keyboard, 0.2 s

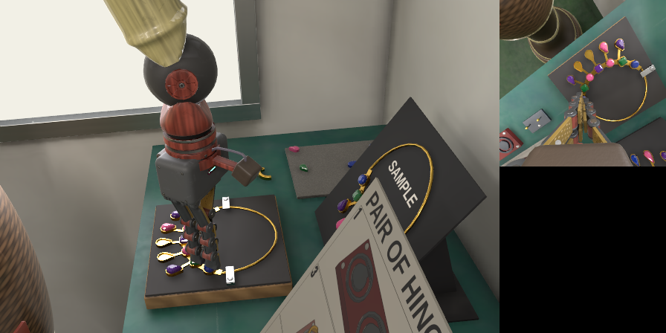R -92 503 538, 0 100 0, 49 0 87, 0. Camera 567, -3 55 83, 100 6 0

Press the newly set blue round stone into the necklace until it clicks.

> a1 f3
